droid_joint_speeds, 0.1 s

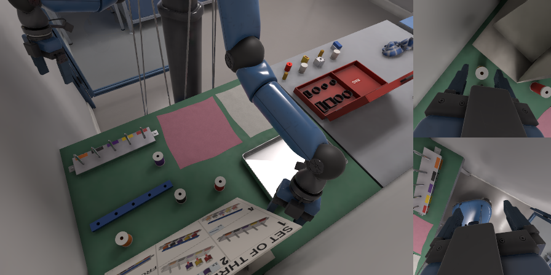R joints 3 -21 135 1 -100 -3, 344 -228 1022, 25 0 -97, 0 -100 0, 94. L joints 52 21 67 21 -76 -62, 468 584 918, 40 -5 -91, -13 -99 0, 60. Torso joints 831. Base. Camera 661 440 1530, -49 -19 -85, -40 92 2

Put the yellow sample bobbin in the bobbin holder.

[0.00, -0.01, 0.01, 0.00, 0.00, 0.00, 0.00, 0.01, 0.01, -0.12, 0.01, 0.09, -0.05, 0.39, 0.000, 0.000, 0.000, 0.00]
